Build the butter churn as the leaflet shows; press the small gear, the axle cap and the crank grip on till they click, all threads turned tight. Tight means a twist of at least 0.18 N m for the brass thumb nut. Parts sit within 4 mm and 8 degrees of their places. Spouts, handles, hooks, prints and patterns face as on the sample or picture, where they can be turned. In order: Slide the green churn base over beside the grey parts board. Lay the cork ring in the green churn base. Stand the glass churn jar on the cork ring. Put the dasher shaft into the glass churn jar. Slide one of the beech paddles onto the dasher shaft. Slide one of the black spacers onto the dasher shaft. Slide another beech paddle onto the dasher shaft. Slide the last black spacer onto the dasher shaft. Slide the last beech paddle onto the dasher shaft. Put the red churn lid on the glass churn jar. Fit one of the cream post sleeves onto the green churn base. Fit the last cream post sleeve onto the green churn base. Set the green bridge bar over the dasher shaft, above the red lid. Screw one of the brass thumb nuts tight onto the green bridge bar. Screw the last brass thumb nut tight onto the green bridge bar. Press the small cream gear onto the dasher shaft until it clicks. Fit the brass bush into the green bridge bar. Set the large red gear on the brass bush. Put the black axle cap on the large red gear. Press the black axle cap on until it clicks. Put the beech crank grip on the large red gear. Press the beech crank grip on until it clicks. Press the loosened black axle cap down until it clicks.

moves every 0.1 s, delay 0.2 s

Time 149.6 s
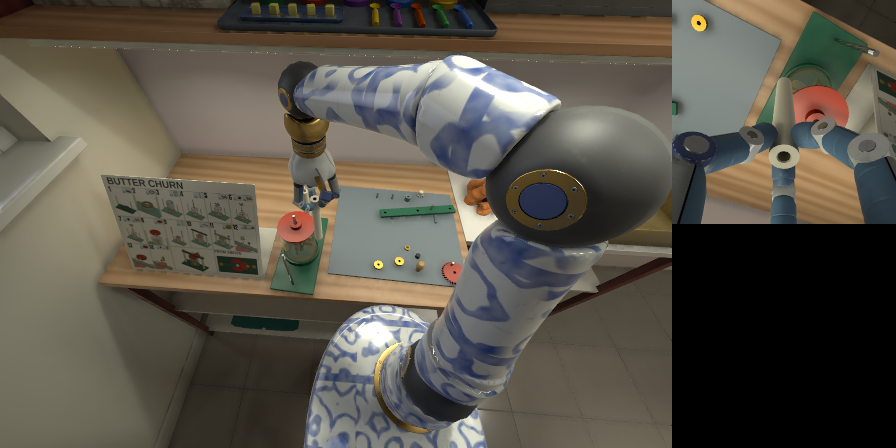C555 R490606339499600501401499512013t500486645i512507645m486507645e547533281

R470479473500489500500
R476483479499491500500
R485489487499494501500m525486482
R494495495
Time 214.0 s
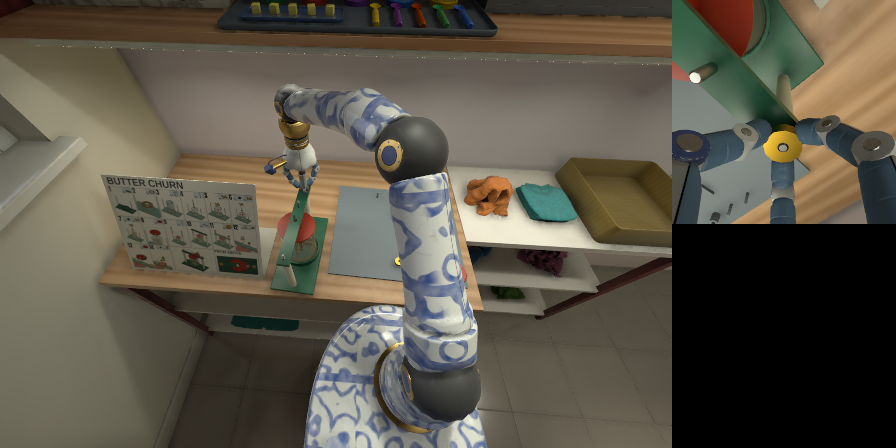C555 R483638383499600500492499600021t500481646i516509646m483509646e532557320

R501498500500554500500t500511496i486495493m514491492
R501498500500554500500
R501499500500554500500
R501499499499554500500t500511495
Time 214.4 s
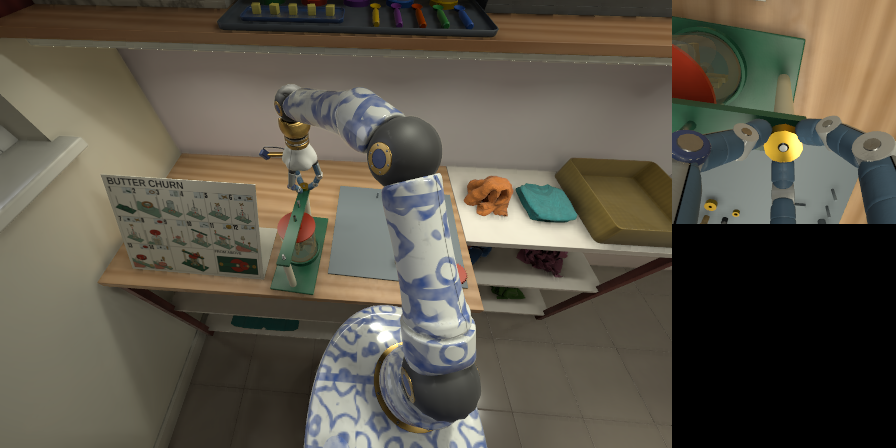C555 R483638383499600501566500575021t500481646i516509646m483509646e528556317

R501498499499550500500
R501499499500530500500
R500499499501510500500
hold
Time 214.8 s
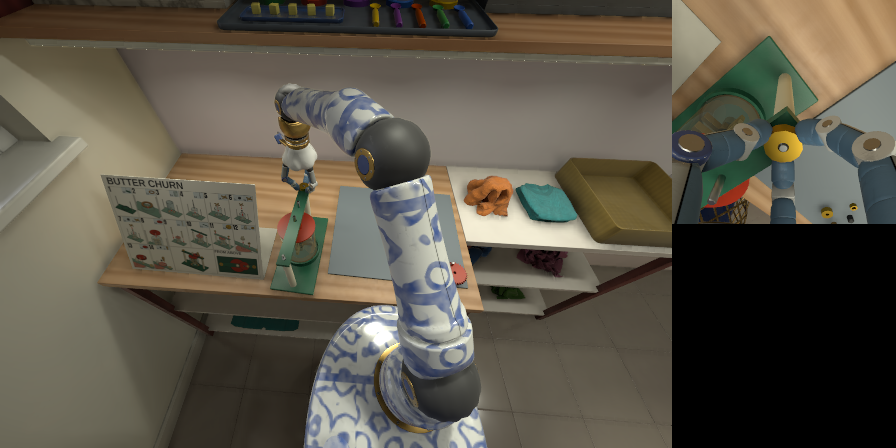C555 R483638384499600500600501509021t500482646i516509646m483509646e525555315

hold
R501498499500499500500t500507497i491498496m509494495
R501498499500498500500t500502499i497499499m503498499
R500499499500493500500t500499500i501500500m499500500e504501503
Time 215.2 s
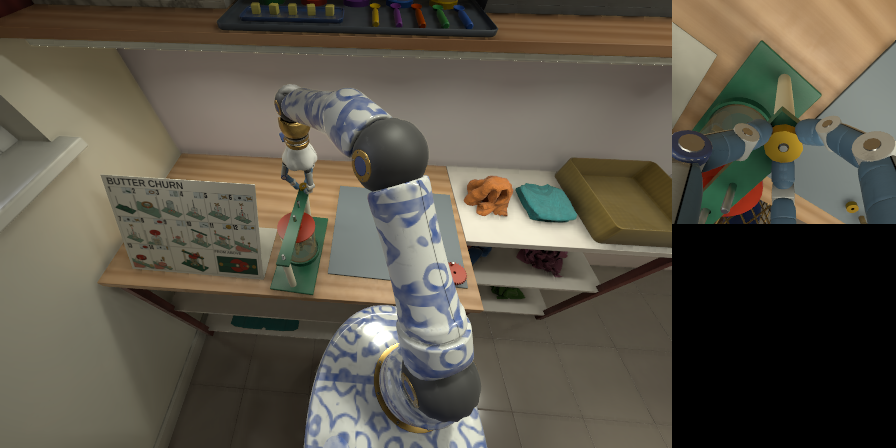C555 R483638384499600501600501506022t500481646i516509646m483509646e524555315

R500499499500485500500t500499500i501500500m499501500
R500499499500470500500t500499500i501501500m499501500
R500499500500456500500t500498500i502501500m498501500
R501500500500450500500t500495500i504502500m496503500
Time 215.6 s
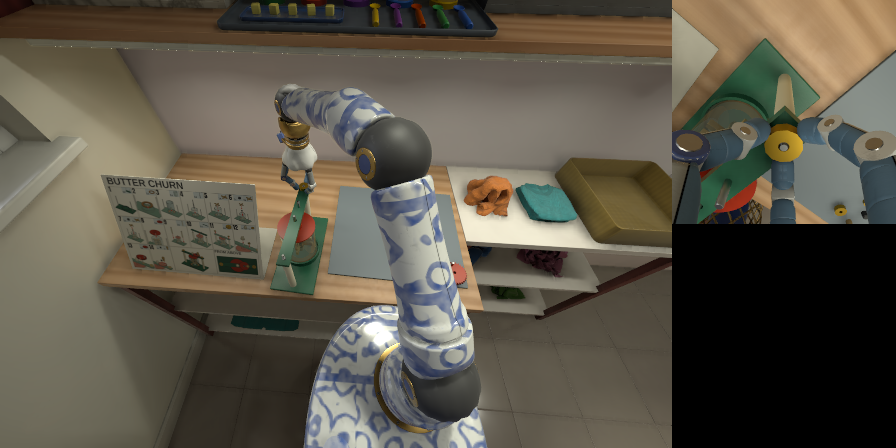C555 R483638383499600501597501524026t500479647i518510647m481510647e526555316

R501500500500450500500i504502500
R500500500500450500500m498502500
R500500500500449500500
R500500500500449500500e511505507
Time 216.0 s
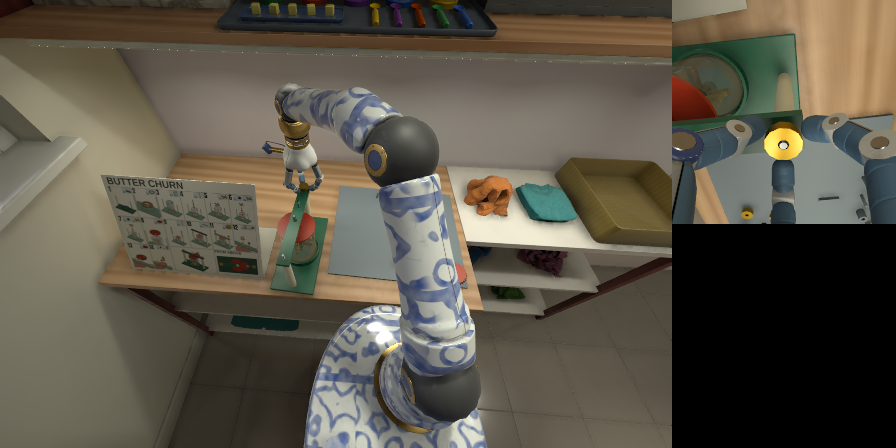C555 R483637384499600500555500584034t500475647i521512647m477512647e530556318

R500500500500450500500
R500500500500450500500
R500499500501449500500
R501499500501450500500
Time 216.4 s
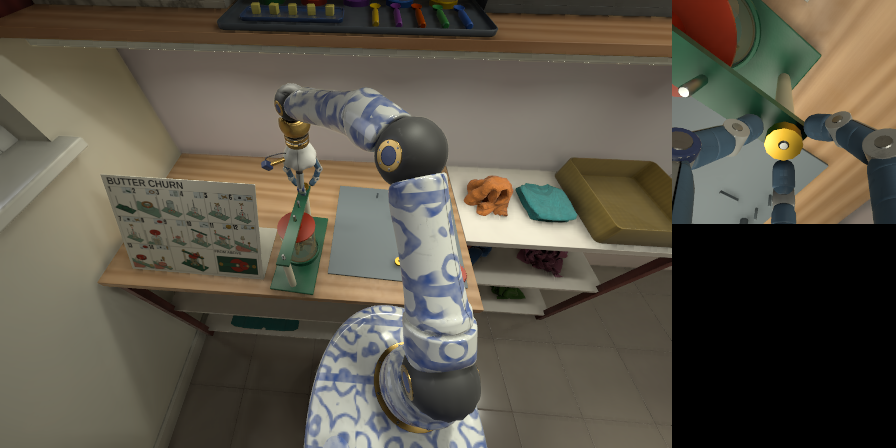C555 R483638384499600500480500598036t500474647i522513647m477513647e534558321

R500500500500450500500
R500501500500449500500
R500500500500449499500e509508508
R500499500500450499500
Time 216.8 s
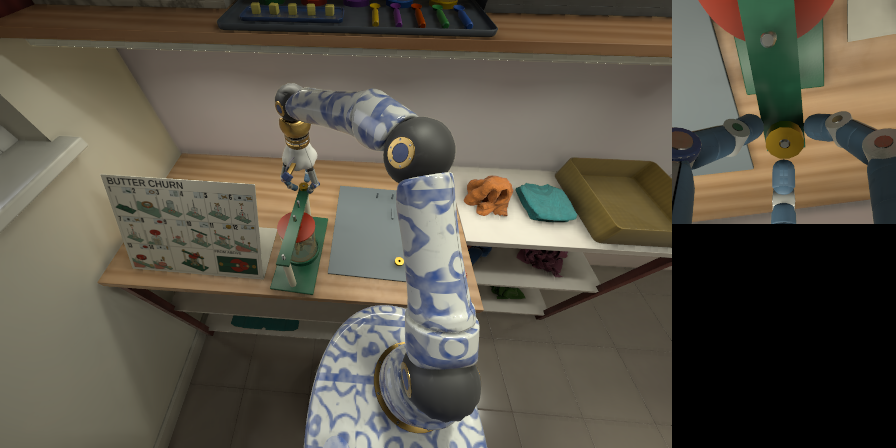C555 R483638383499600501412499547036t500474647i522513647m477513647e537560323

R500500500500450500500
R500500500500449500500
R501500500500450500500
R500500500500450500500
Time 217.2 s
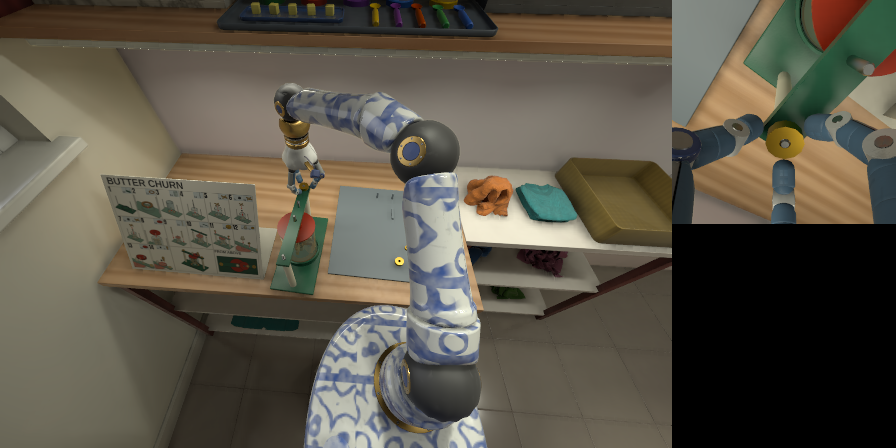C555 R483637384499600500402499481036t500474647i522513647m477513647e541563326

R500500500500449500500
R500500500500449500500e507509507
R500500499500452500500t500503500i497499500m503498500
R500500500501465500500t500505500i495497500m505497500
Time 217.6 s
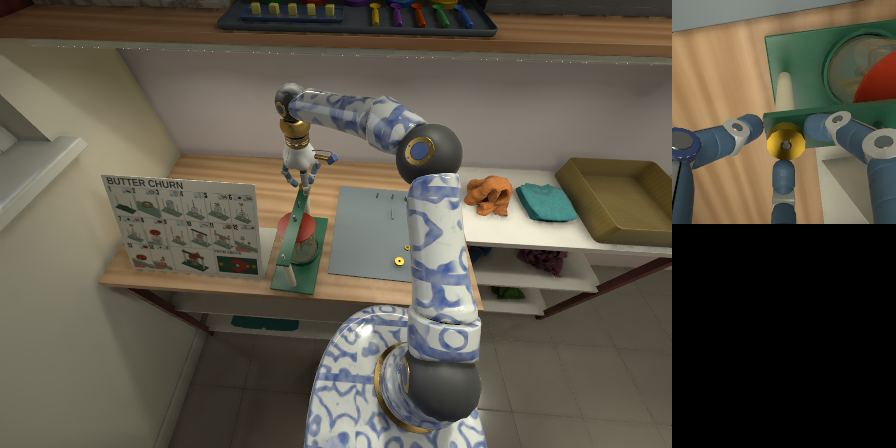C555 R483637384499600500444500417036t500474647i522513647m477513647e544567329

R500500500501479500500t500505500
R500499500500491500500t500505500i495497500m505497500
Rt500501499i498499499m502499499
Rt500505498i492495496m508496496
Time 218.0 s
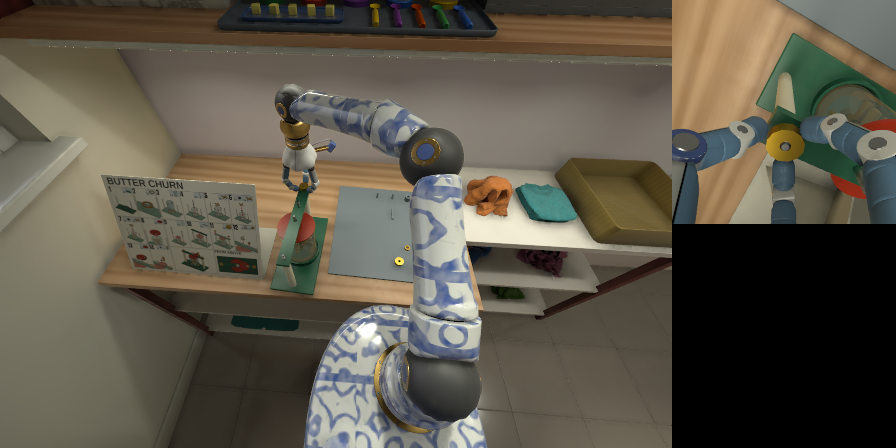C555 R483638384499600501487500401027t500479647i519511647m481510647e545568330

R500500500500502500500t500512494i482490490m518490490
R500500500500511500500t500519490i474485483m526486483
R500499500500520500500t500519490i474485483m526485483
R501499500500523500500i475485483e499498499
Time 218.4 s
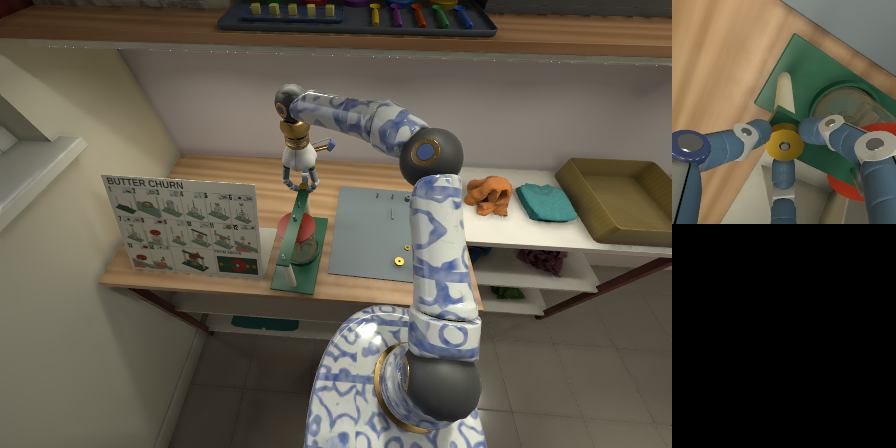C555 R483638383499600500481500402021t500482645i516510646m484510646e545568329

R501499500500523500500m523484484
R501499500500523500500
R500498500500524500500
R500498500500524500500
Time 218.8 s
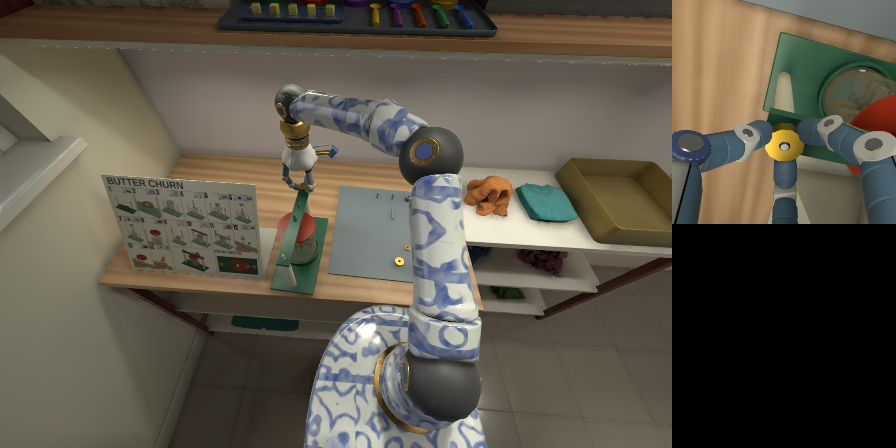C555 R483638383499600500448500415021t500482645i516509646m484510646e544567328

R501499500500523500500t500515492i478488487m519486487
R501499500500523500500t500516492i477488486m520485487
R501498500500522500500
R500498500500513500500t500518490i474487483m522483484
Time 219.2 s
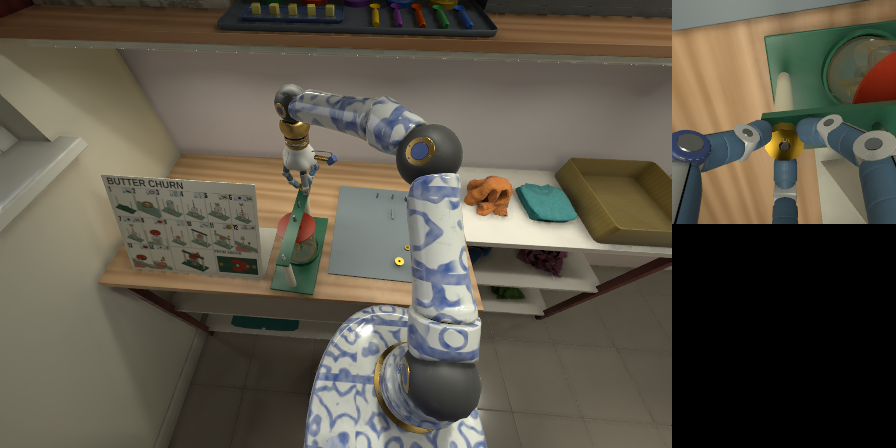C555 R483638383499600500424500435021t500482645i517509646m484510646e542565327

R500499500500504500500
hold
hold
hold
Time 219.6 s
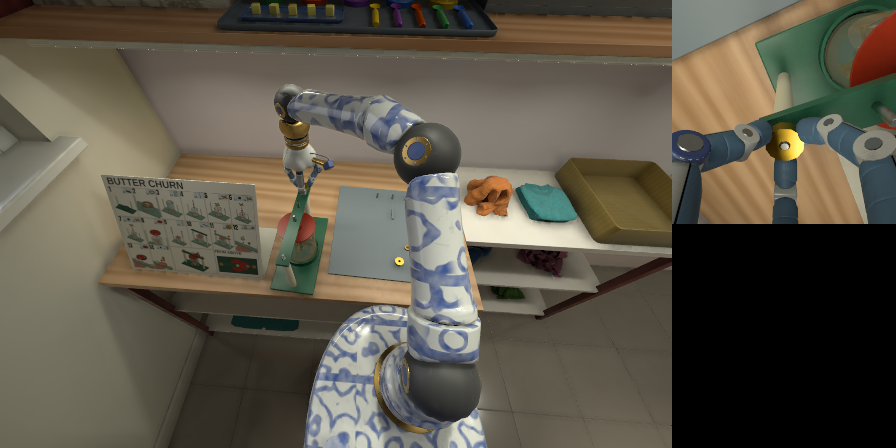C555 R483638383499600500414500449021t500482645i517509646m485510646e541564327

R501498500
Rm521482484
R500497500
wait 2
R501498500500511500500
R501498500500522500500i473488483m521482484
R500498500500525500500e499498498
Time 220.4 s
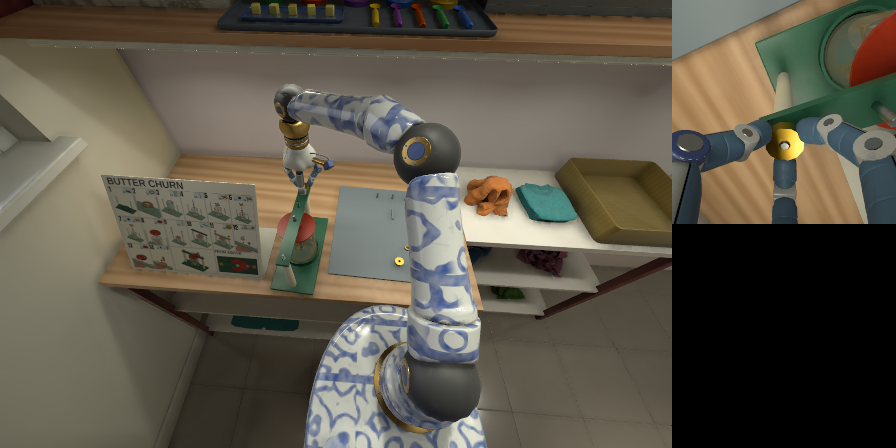C555 R483638383499600500411499454021t500482645i517509646m484510646e541564326

R500497500500525500500
R500498499500525500500
R500498499500525500500i472490483m520481485
R500497499500524500500
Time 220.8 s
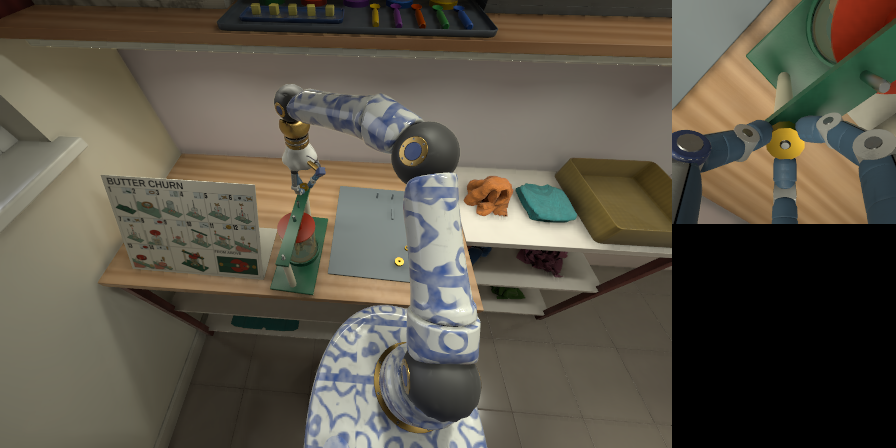C555 R483638383499600500400499491021t500482645i518507646m485510646e540563325

R500497499500523500500i471492483
R500498499500514501500
R500498499500505501500
Rt501519490i470494483m518481486
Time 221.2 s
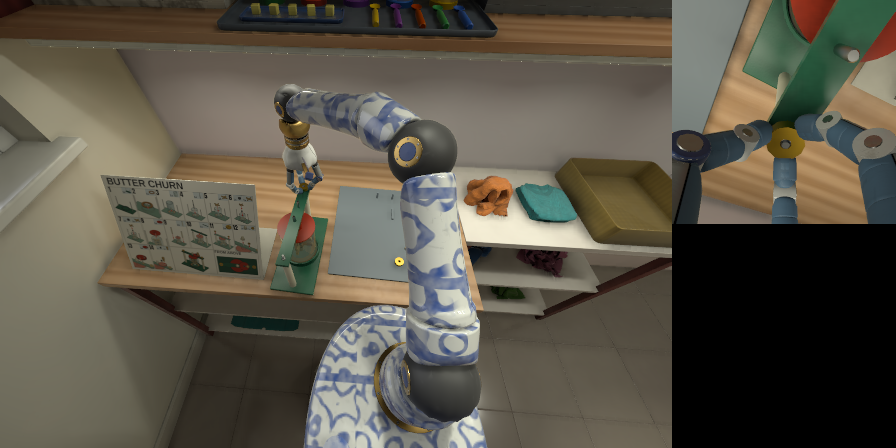C555 R483638384499600500402499521020t500482645i519507646m486509645e539562324

hold
R500497499500499500500t501514493i478491488m514485490
R499498499500493500500t500505498i491498497m505495497
R499498499500488500500t500499500i501500500m500501500
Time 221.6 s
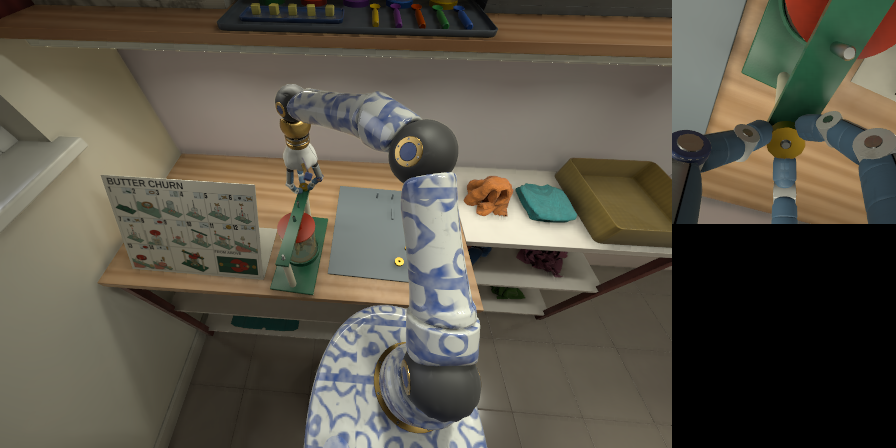C555 R483638384499600500402499520021t500482645i519507646m485509646e539562324

R500498498500491500500t500499500i501501500m499501500
Rt500499499i501501499m499501499
Rt500499499i501501499m499501499
Rt500495500i504503500m496503500
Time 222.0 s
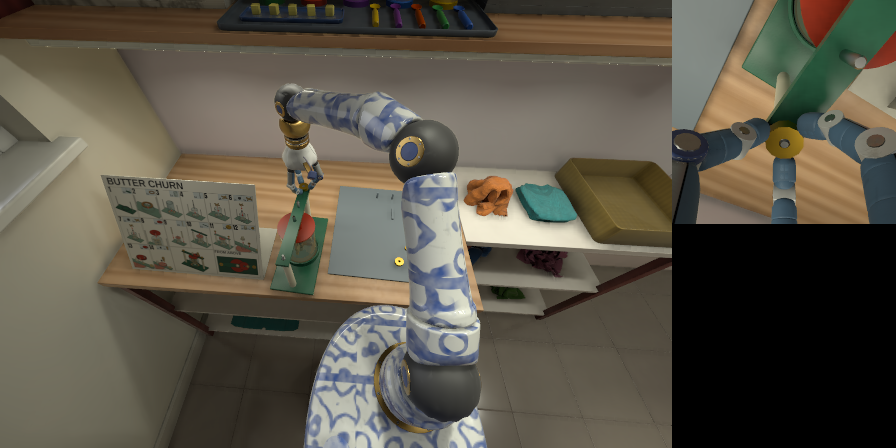C555 R483638383499600500400499508026t500479646i521508646m482511646e539562325

Rt500492500i504505500m494504500
Rt500494501
hold
Ri500502501m499500501
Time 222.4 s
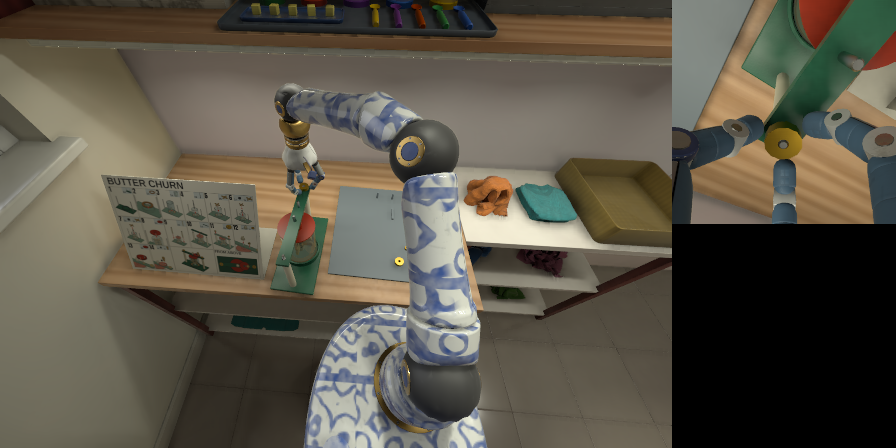C555 R483637383499600500400499509038t500472646i524512646m477514646e539562325

R500500501
R500501501i500501500
hold
hold
hold
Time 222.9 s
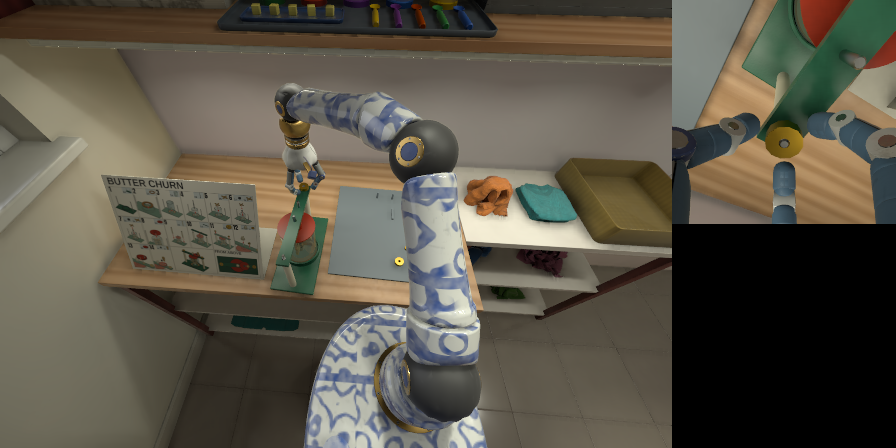C555 R483638384499600500400499509040t500472646i524514647m476514647e539562325

R501499499t500505500i495497500m505497500
R501499499500501499500t500511500i490495500m510494500
R500500499500510499500t500507500i495497500m505497499
R500500500500520500500t500508497i490494496m511494495
R500500499501525500500t500515492i481489488m521488487
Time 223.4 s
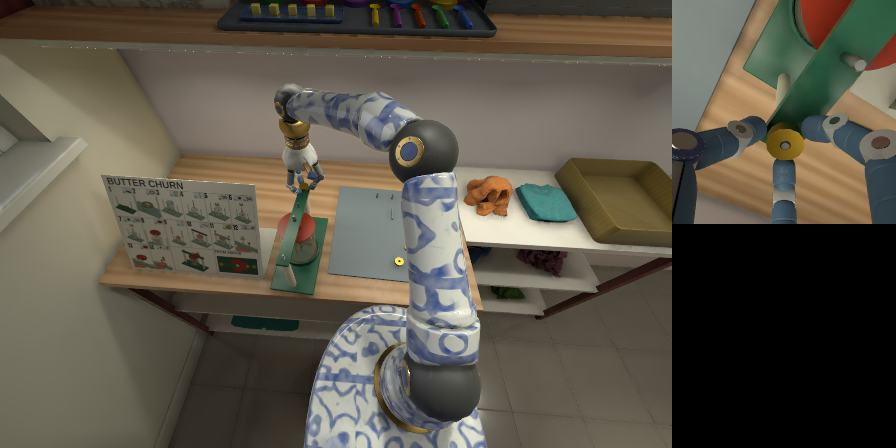C555 R483638383500600500401500515025t500480647i518510647m482511647e538562324

R500499499501526500500t500519490i476487485m524485484
R500498499500525500500t500517491i476489486m521484486
R500498500500525500500t500519490i473490484m523481483e498500499
R500498500500526501500t500521488i469490481m525478480
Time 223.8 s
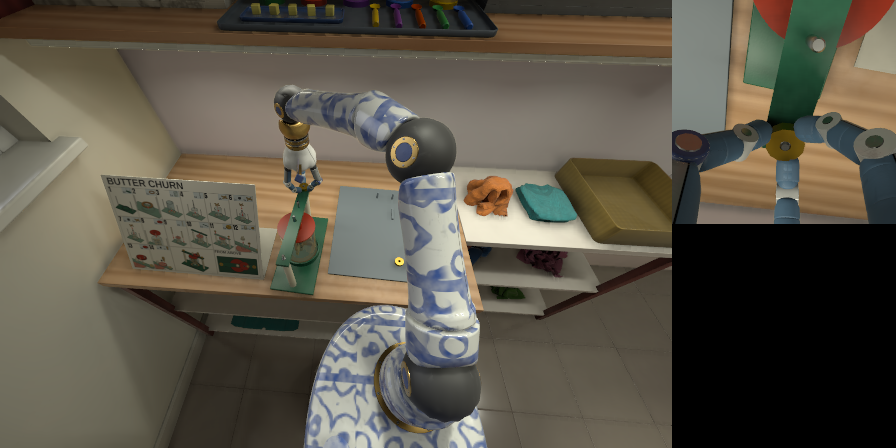C555 R483638383500600501414500551021t500482645i518505645m487512645e537560323

R500498499500525501500t500524486i465491478m526476478
R500498499500525500500i464494478m523474478
R499498499500524500500i464496478m521471478
R499498500500515500500i463498478m520469477
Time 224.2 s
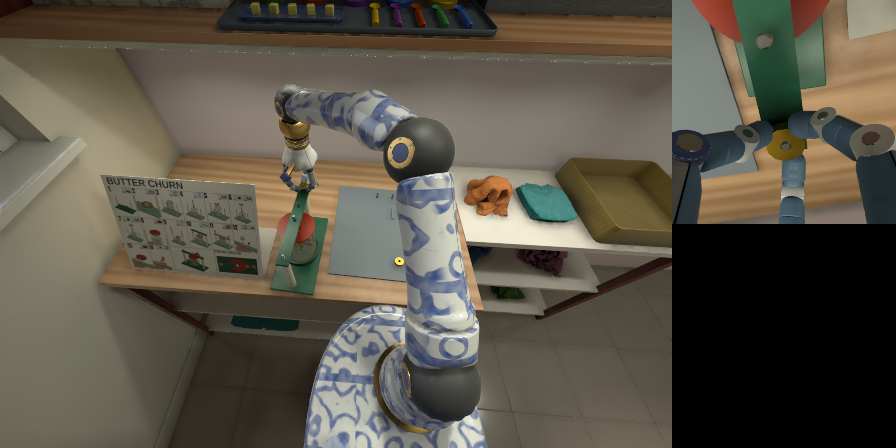C555 R484638383500600500443500582020t500483645i519500644m491516644e535559322

Rt501523486i463500478m519467477
hold
Rt501523486i462502478m519466476
Rt501518490i469500484m517473482
R500498500500493500500t500506497i490498496m507492496
R500498500500487500500t500499500i501500500m500501500
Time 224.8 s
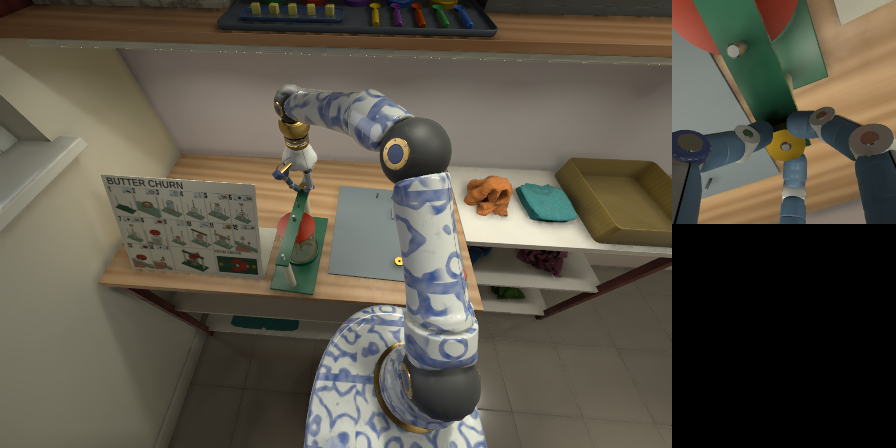C555 R483638383500600500450500587020t500483645i519500644m491515644e535559321

R500498499500491500500t500499500i501501500m499501500
Rt500499500i501501500m499501500
Rt500498499i501501499m499500499
Rt500494500i504504500m494501500
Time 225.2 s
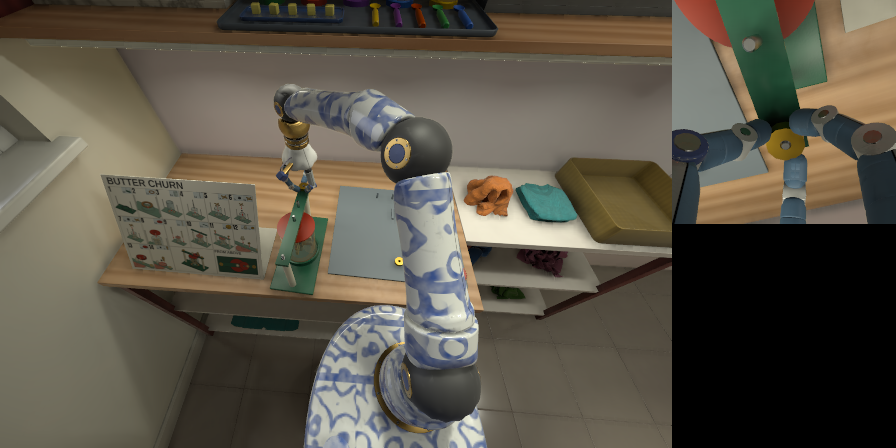C555 R483638383500600500439500579025t500481645i521501645m489517645e535559322

Rt500493501i503508501m490501500
Ri502509502m489498501
R500498500t500497501i501507501m493497501
R501489500t500498501i501505501
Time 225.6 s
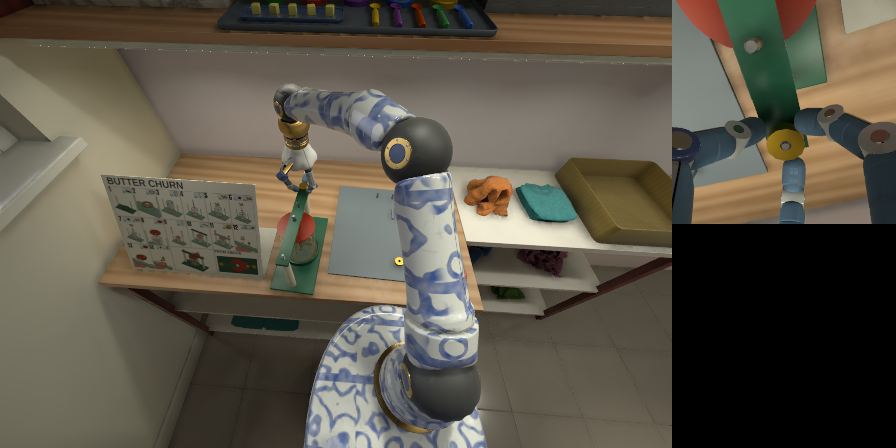C555 R483637383500600500440500580035t500475645i524507645m481518645e535559322

R503481499500498501500
R514484492500493500500
R526491485500487500500t500499500i501501500m499500500
R535503479500481500500
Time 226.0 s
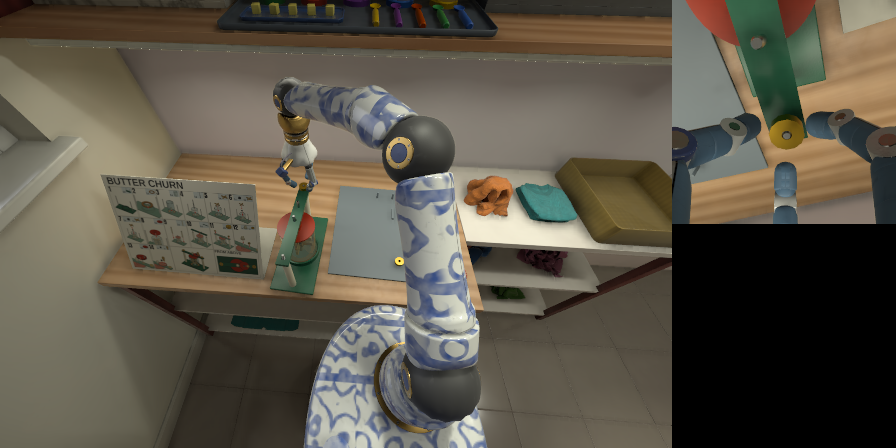C555 R485632383499600500437499578040t500472646i525513646m476515646e538556319

R540514477500477500500i500501500
R541520477500478500500e531486482
R540522477499481500500e529489484
R540524477499483500500e524491484
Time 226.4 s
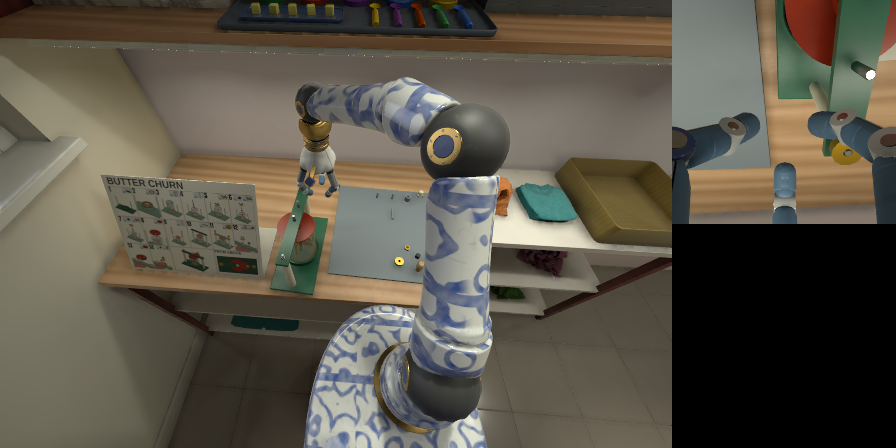C555 R500635373499600501417498556041t500471646i525514646m476515646e551547310

R540525478499483500500e522493485
R540525479499480499500e522495487
R541525479500478499500e522497488
R540525480500477500500
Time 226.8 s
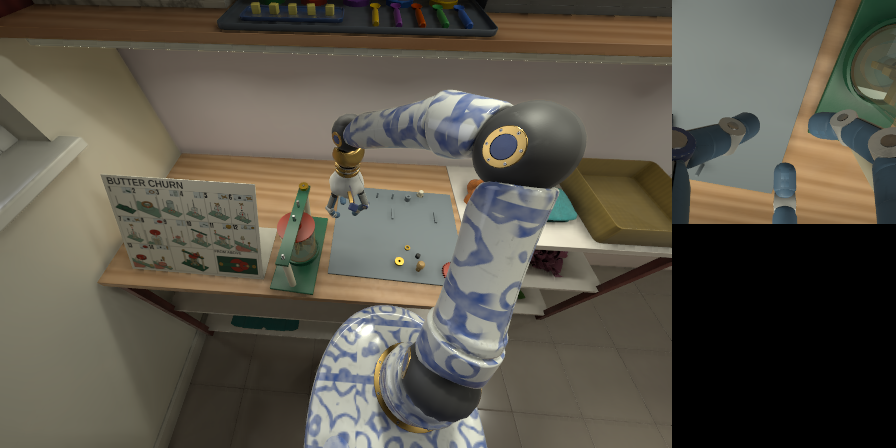C555 R518646363499600501405498531041t500471646i525514646m476515646e561544303

R540525480499478500500
R540525479499482500500
R539525478500486500500
R539525478500490499500
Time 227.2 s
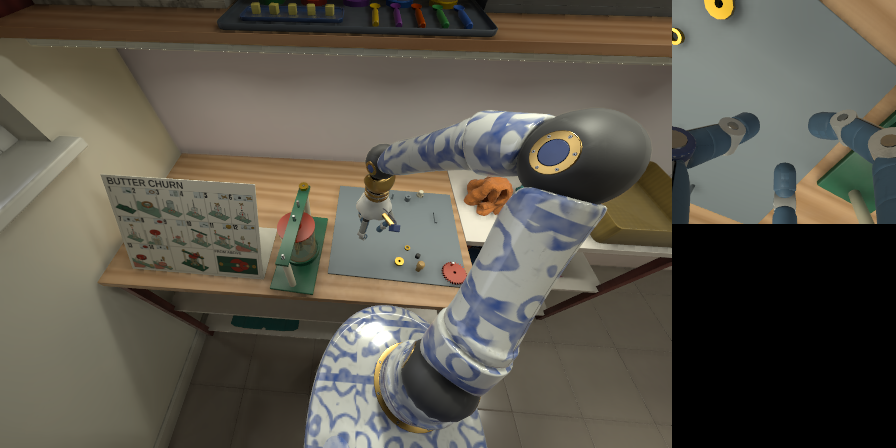C555 R538659353498600501400498494041t500471646i525514646m475515646e571544298

R538524480500493499500
R530519484
R521513488500499500500
R510506494
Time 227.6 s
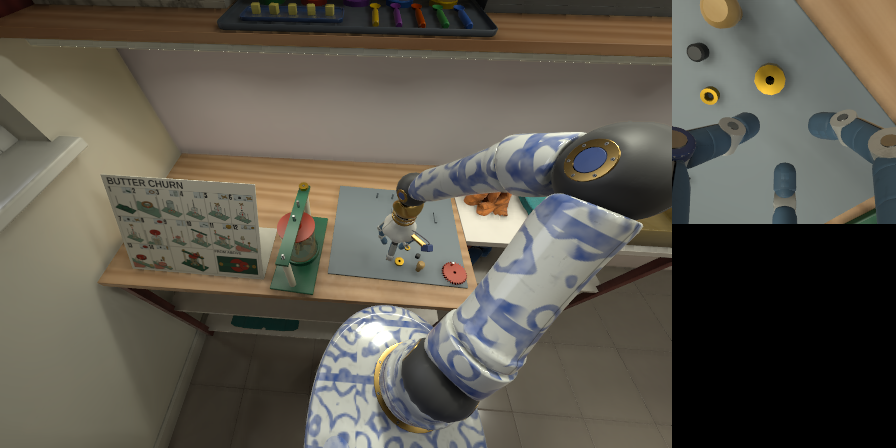C555 R554669344498600501402498483041t500471646i525514646m475515646e578545295

hold
R500499500500500499500
hold
R500501500500499500500
